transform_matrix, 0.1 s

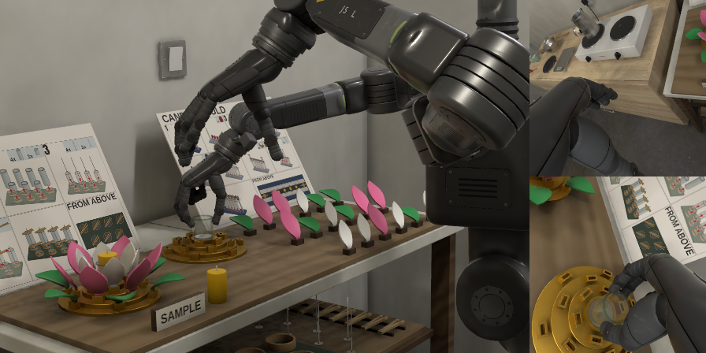R 604 -76 80, 0 1 -100, 79 62 0, 35, tips 15 20 124, 24 70 125, 6 71 125, -10 43 56, -22 41 51. L 243 425 316, 0 0 -100, -87 -50 0, 96, tips 15 12 123, 21 -106 124, 4 -106 125, -13 -107 122, -28 -104 102. Base. Camera -321 1409 504, 46 -87 -19, -89 -46 -3
right matrix: -0.616 0.788 -0.004 0.604 0.788 0.616 0.012 -0.076 0.012 0.004 -1.000 0.080; gripper: 0.035; thumb: 0.015 0.020 0.124; index: 0.024 0.070 0.125; middle: 0.006 0.071 0.125; ring: -0.010 0.043 0.056; little: -0.022 0.041 0.051
left matrix: 0.498 -0.867 0.001 0.243 -0.867 -0.498 0.000 0.425 0.000 -0.001 -1.000 0.316; gripper: 0.096; thumb: 0.015 0.012 0.123; index: 0.021 -0.106 0.124; middle: 0.004 -0.106 0.125; ring: -0.013 -0.107 0.122; little: -0.028 -0.104 0.102
base: 0.000 0.000 0.000

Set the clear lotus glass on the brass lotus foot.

right matrix: -0.616 0.788 -0.004 0.603 0.788 0.616 0.012 -0.077 0.012 0.004 -1.000 0.079; gripper: 0.020; thumb: 0.017 0.034 0.121; index: 0.023 0.062 0.124; middle: 0.006 0.066 0.123; ring: -0.010 0.042 0.056; little: -0.021 0.041 0.052
left matrix: 0.498 -0.867 0.002 0.244 -0.867 -0.498 0.001 0.425 0.000 -0.002 -1.000 0.316
